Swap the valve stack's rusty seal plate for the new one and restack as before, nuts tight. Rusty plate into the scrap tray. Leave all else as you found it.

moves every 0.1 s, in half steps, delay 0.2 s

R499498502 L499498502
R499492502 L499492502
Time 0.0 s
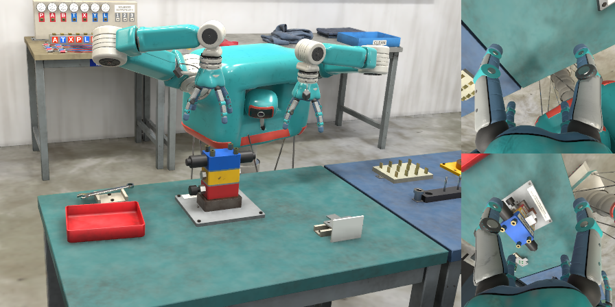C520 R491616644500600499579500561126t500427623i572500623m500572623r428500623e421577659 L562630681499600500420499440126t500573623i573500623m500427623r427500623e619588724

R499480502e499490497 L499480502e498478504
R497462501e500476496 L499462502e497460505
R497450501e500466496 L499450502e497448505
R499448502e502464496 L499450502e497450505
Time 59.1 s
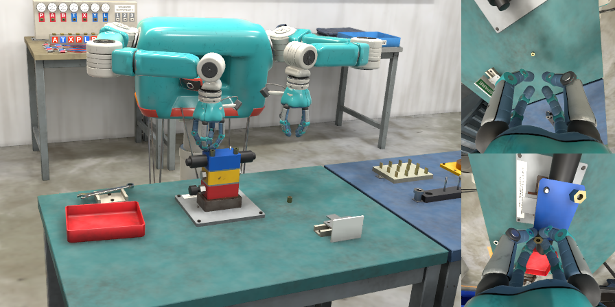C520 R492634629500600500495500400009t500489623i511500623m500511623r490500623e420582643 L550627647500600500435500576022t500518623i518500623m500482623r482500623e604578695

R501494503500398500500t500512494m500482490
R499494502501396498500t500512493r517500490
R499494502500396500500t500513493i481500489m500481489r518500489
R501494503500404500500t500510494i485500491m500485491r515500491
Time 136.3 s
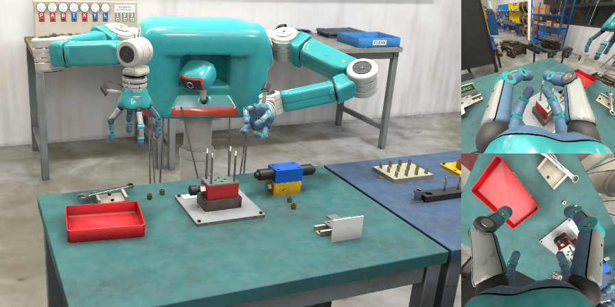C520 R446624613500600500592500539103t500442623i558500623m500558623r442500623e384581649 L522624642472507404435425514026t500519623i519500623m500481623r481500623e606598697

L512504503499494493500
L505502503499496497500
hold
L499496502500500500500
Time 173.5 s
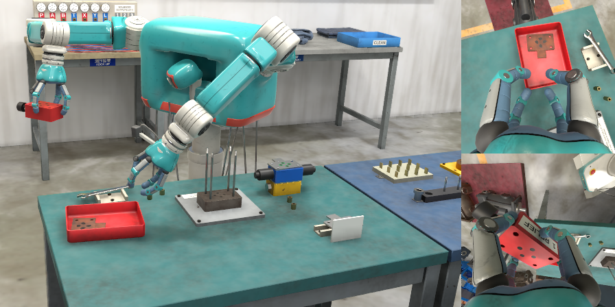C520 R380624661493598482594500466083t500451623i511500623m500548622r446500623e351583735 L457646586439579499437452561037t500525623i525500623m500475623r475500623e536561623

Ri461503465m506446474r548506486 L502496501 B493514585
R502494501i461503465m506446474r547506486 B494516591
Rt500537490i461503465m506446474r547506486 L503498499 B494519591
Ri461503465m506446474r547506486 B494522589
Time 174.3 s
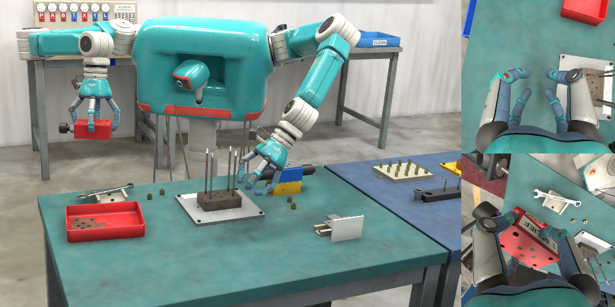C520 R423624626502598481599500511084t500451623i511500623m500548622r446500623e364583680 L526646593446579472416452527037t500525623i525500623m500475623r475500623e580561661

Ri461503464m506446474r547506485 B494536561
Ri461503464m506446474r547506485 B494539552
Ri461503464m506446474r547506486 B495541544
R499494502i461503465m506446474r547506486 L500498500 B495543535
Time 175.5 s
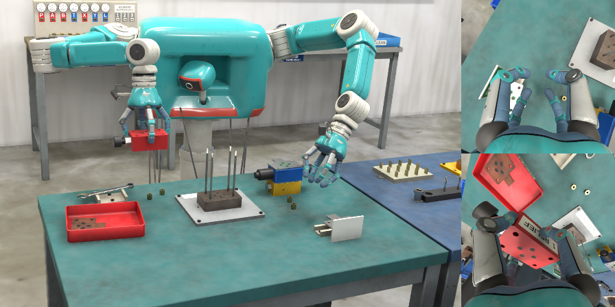C520 R452624614507598482593500536083t500451623i511500623m500548622r446500623e382582651 L560646608455580460412452505037t500525623i525500623m500475623r475500623e595561688

Ri461503464m506446474r547506486
Ri461503464m506446474r547506486
Ri461503464m506446474r547506486
Ri461503464m506446474r547506486
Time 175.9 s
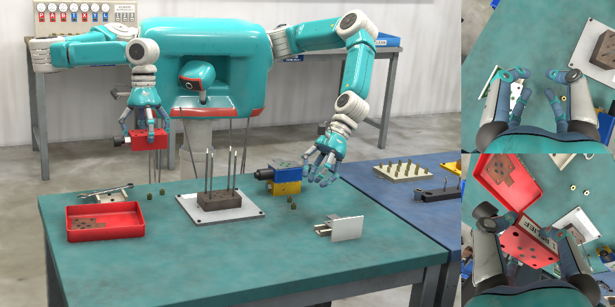C520 R453624614507598482593500536083t500451623i511500623m500548622r446500623e382583651 L560646608455580460412452505037t500525623i525500623m500475623r475500623e595561688

Ri461503464m506446474r547506486 L504498506498494499500 B500500500
Ri461503464m506446474r547506486 L516508514498472495500
Ri461503464m507446474r547506486 L525516518497452492500
R505494503i461503464m506446474r547506486 L537518529495444491500
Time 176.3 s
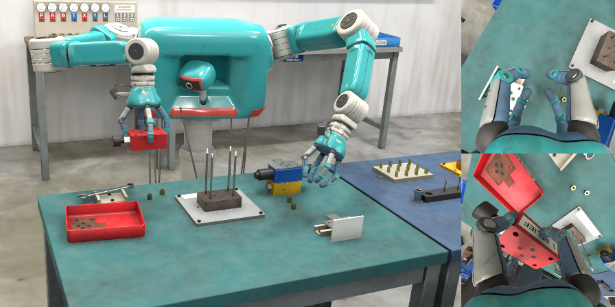C520 R451624613506598482594500535084t500451623i511500623m500548622r446500623e381582651 L560647607459580456411454499037t500525623i525500623m500475623r475500623e594559686

Ri461503464m506446474r547506486 L539516534490442493500
R498492504i461503464m506446474r547506486 L532522526486444496500
R496496500i461503464m506446474r547506486 L528530520486448498500e494510490
R497496501i461503464m506446474r547506486 L528536520483454499500e517532497
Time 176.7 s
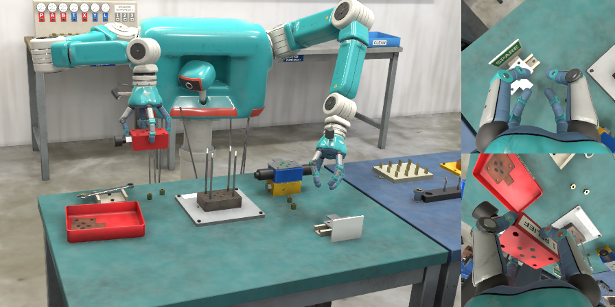C520 R453624614507598482593500536084t500451623i511500623m500548622r446500623e382582651 L569652614485578440418456464037t500525623i525500623m500475623r475500623e589552687

Ri461503464m506446474r547506486 L530540525482460500500e535556501
Ri461503464m507446474r547506486 L526546525484466501500e554576512
Ri461503464m507446474r547506486 L521544517486474502500e548580511
Ri461503464m507446474r547506486 L514526509493486501500e527548508
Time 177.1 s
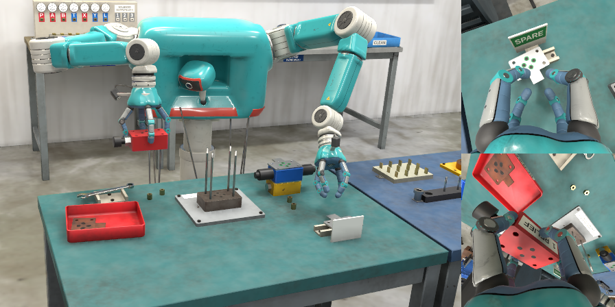C520 R453624614507598482593500537084t500451623i511500623m500548622r446500623e382583651 L575661618505571429432450446037t500525623i525500623m500475623r475500623e596563688

Ri461503464m507446474r547506486 Le504514500
Ri461503464m507446474r547506486 L499494502498500499500
Ri461503464m507446474r547506486
Ri461503464m507446474r547506486
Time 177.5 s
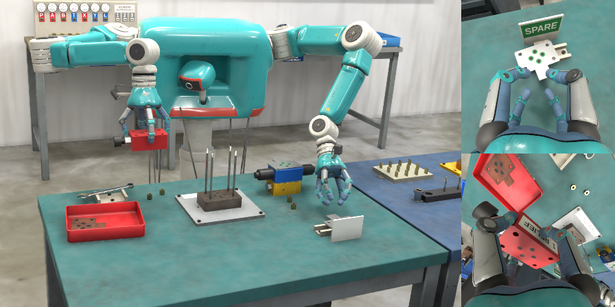C520 R452624614507598482593500537084t500451623i511500623m500548622r446500623e382582651 L577664618509568427436448443037t500525623i525500623m500475623r475500623e599569689

Ri461503464m507446474r547506486
Ri461503464m507446474r547506486
R498492504i461503464m507446474r547506486 L497496501
Ri461503464m507446474r547506486
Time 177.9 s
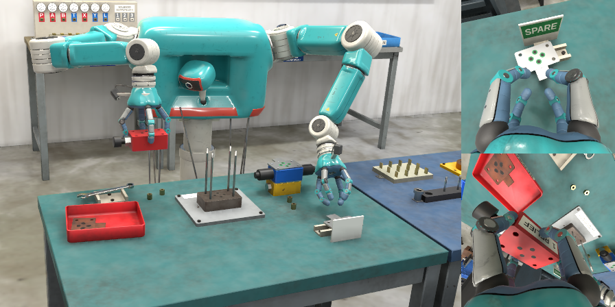C520 R453625614507598482593500537084t500451623i511500623m500548622r446500623e382582651 L577665618509568427436448443037t500525623i525500623m500475623r475500623e600569689

Ri461503464m507446474r547506486
Ri461503464m507446474r547506486
Ri461503464m507446474r547506487
Ri461503464m507446474r547506487
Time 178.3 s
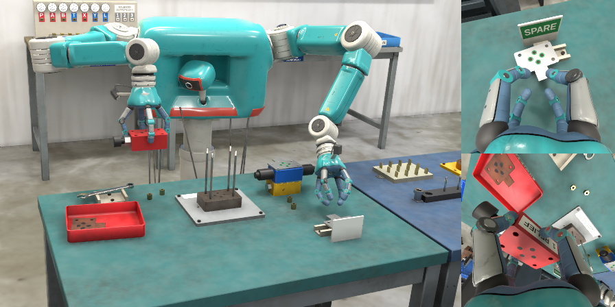C520 R453624614507598482593500537084t500451623i511500623m500548622r446500623e382582651 L577665618509568427436448443037t500525623i525500623m500475623r475500623e599569689

Ri461503464m507446474r547506487 L496510498
Ri461503464m507446474r547506487 L492526489500502500500e501536494
Ri461503464m507446474r547506487 L490536484e504550495
Ri461503464m507446474r547506487 L491538482500504500500e503556495
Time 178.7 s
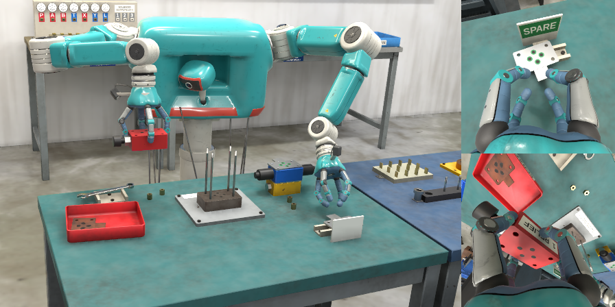C520 R452624614507598482593500537084t500451623i511500623m500548622r446500623e382582651 L576667617509568427435448444037t500525623i525500623m500475623r475500623e599572688

Ri461503464m507446474r547506487 L492528481e497540492
Ri461503464m507446474r547507487 L496512480e494524495
Ri461503464m507446474r547507487 L500504482e489512490
Ri461503464m507446474r547507487 L502504481t500499500i498500500m500500501r499500501e487510490
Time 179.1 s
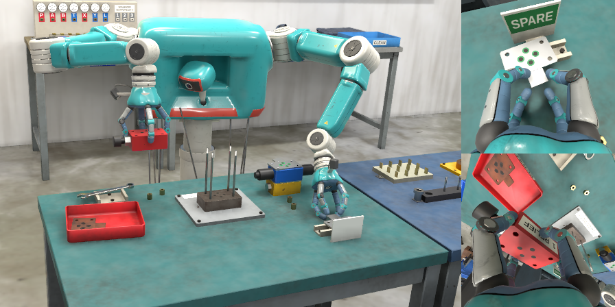C520 R452624614507598482593500537084t500451623i511500623m500548622r446500623e382583651 L575673612508568427435448445036t500525623i525500623m500476623r477500622e599580687

Ri461503464m507446474r547507487 L503502488t500495500i495500500m500503501r502500501e492504494
Ri461503464m507446474r547507487 L502502496i495500500m500503501r502500501e500506500
Ri461503464m507446474r547507487 L500500504497500501500t500495500i495500500m500503501r502500501e508510506
Ri461503464m507446474r547507487 L500498509492500503500t500495500i495500500m500504500r503500501e516516512
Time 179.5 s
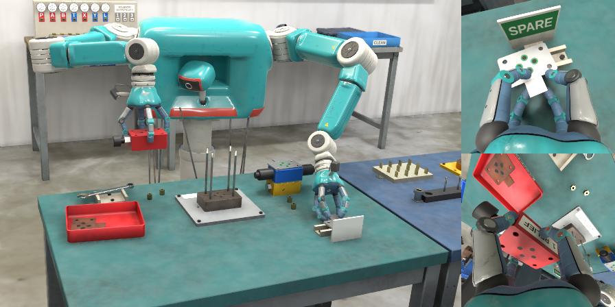C520 R452624614507598482593500537084t500451623i511500623m500548622r446500623e382583651 L575674609507568427434448445028t500522623i522500623m500480623r480500622e597581686

Ri461503464m507446474r547507487 L502494510488500506500t500496500i495500500m500504500r503500501
Ri461503464m507446474r547507487 L500492509486498507500t500495500i499500500m500505500r504500501
R501492503i461503464m507446474r547507487 L500490509484498506500t500495500m500505500r505500500
Ri461503464m507446474r547507487 L498490508487500505500t500495500m500499500r506500500
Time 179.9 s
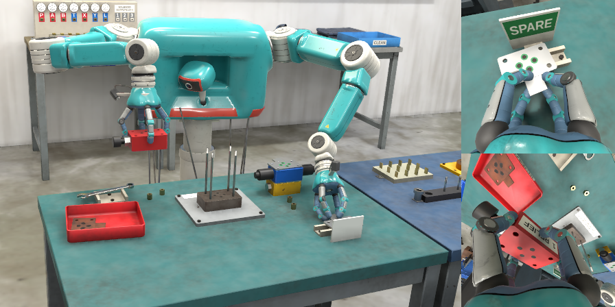C520 R452624614507598482593500536084t500451623i511500623m500548622r446500623e382583651 L575673610506563422437442448019t500516623i517500624m500484623r483500623e601584689

Ri461503464m507446474r547507487 L499490506491500505500t500495500r506500499
Ri461503464m507446474r547507487 L500490504494498504500t500495500m500498500r501500499
Ri461503463m507446473r547507486 L500492504t500495500
Ri461503463m507446473r547507486 L500492504497500501500t500493496i487500494m500512494r513500493
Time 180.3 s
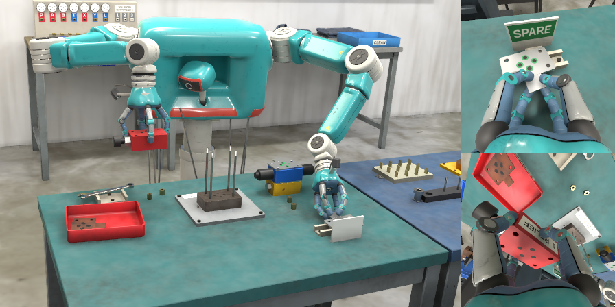C520 R452624614507598482593500536084t500451623i511500623m500548622r446500623e382583651 L575672611505557418439437452014t500511623i518500623m500484623r487500624e604587692

Ri461503464m507446474r547507487 L502486501495498506500t500484488i472500483m500528483r530500480
Ri461503463m507446474r547507486 L504480497494496513500t500476479i463500469m500537468r540500464
Ri461503463m507446474r547507486 L504476495497494516500t500474477i466500469m500535468r539500462
Ri461503463m507446474r547507487 L504478495500494518500t500473475i464500466m500534467r538500460
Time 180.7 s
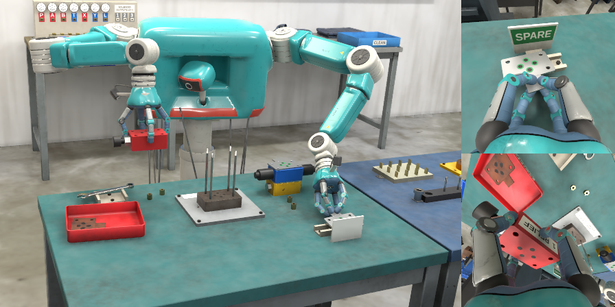C520 R452624614507598482593500536084t500451623i511500623m500548622r446500623e382583651 L576669611504554416443432454003t500508621i511500620m500491620r491500622e606587693

Ri461503463m507446474r547507487 L504470497501494512500i465500465m500533468r537500461
Ri461503463m507446474r547507487 L501456503502496505500m500532469
Ri461503463m507446474r547507487 L498440504t500474476
Ri461503463m507446474r547507487 L497430505
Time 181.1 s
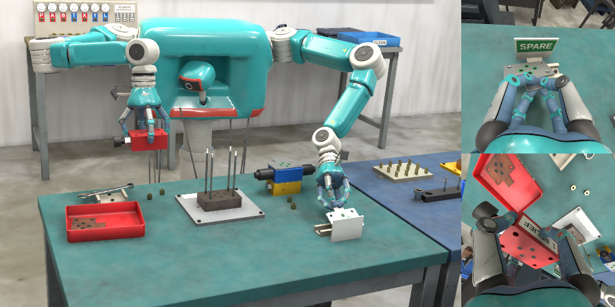C520 R453625614507598482593500536084t500451623i511500623m500548622r446500623e382583651 L576663610502555416450428452002t500507621i510500620m500492620r492500621e608583695

Ri461503463m507446474r547507487 L487432514496502498500
Ri461503463m507446474r547507487 L476436526491504496500
Ri461503463m507446474r547507487 L460442543484504492500
Ri461503463m507446474r547507487 L443448559476506491500
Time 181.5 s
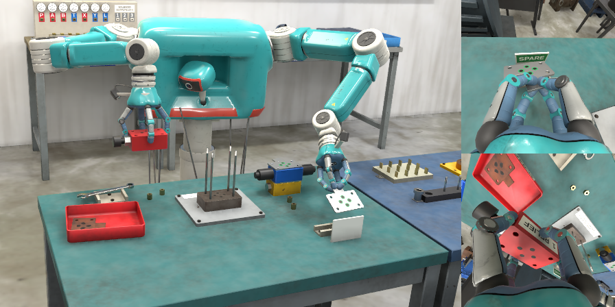C520 R452625614507598482593500536084t500451623i511500623m500548622r446500623e382583651 L574650612502553415449428454002t500507621i510500620m500492620r492500621e610574698

Ri461503463m507446474r547507487 L434454570474506490500i465501465m500532470r537501462
Ri461503463m507446474r547507487 L430458573474506490500i465501465r537501462
Ri461503463m507446474r547507487 L431460571473506487500i465501464r537501462
Ri461503463m507446474r546507487 L431460571473506487500i465502464r537501462e480524473
